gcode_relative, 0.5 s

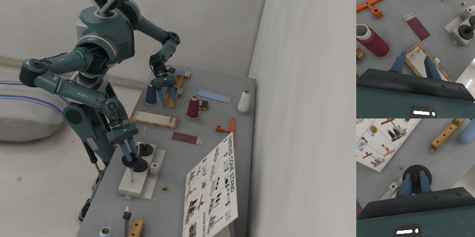R 307 -557 170, 51 -36 -78, -58 -82 0, 22. L 360 -57 99, 44 -54 -72, -77 -63 0, 48. Base. Camera 582 -1741 1283, -8 79 -60, 98 17 9

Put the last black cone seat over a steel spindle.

T1 G91 G1 X1.7 Y3.1 Z-63.2 A0.0 B0.0 C0.0 S0.0
